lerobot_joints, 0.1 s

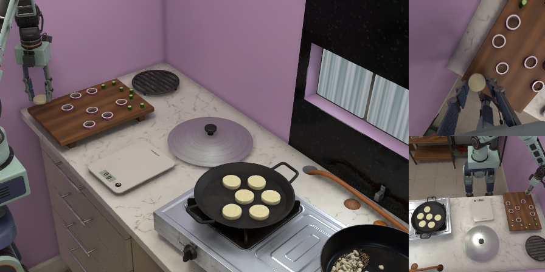R joints -35 41 23 100 -22 43 22, 341 402 105, 0 0 -100, 73 -68 0, 47. Torso joints 445. Base. Camera -231 -1235 1101, 50 65 -57, 80 -60 2
{"j1.pos": -34.9, "j2.pos": 41.2, "j3.pos": 23.0, "j4.pos": 100.3, "j5.pos": -21.9, "j6.pos": 42.8, "j7.pos": 22.0, "grip.pos": 34, "t1.pos": 444.7, "forward.pos": 0.0, "left.pos": 0.0, "turn_left.pos": 0.0}

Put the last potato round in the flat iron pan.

{"j1.pos": -34.9, "j2.pos": 41.1, "j3.pos": 23.0, "j4.pos": 100.2, "j5.pos": -21.9, "j6.pos": 43.0, "j7.pos": 22.0, "grip.pos": 34, "t1.pos": 444.7, "forward.pos": -0.1, "left.pos": 0.1, "turn_left.pos": 0.0}
